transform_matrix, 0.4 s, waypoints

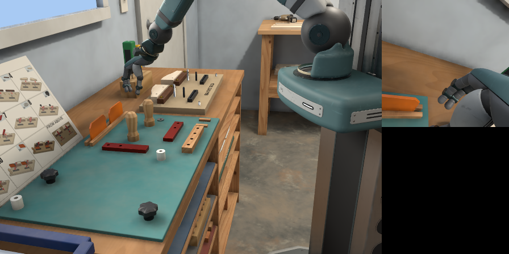R 519 -448 904, 15 8 -99, 49 -87 0, 38, tips 15 20 124, 24 73 126, 7 73 125. Base. Camera 612 814 1284, -21 -90 -39, -97 24 -3
matrix: 0.858 0.492 0.146 0.519 0.485 -0.871 0.083 -0.448 0.168 -0.001 -0.986 0.904; gripper: 0.038; thumb: 0.015 0.020 0.124; index: 0.024 0.073 0.126; middle: 0.007 0.073 0.125
base: 0.000 0.000 0.000

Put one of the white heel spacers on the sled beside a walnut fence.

matrix: 0.734 0.668 0.124 0.630 0.657 -0.744 0.117 -0.362 0.170 -0.004 -0.985 0.914; thumb: 0.015 0.021 0.125; middle: 0.007 0.074 0.126
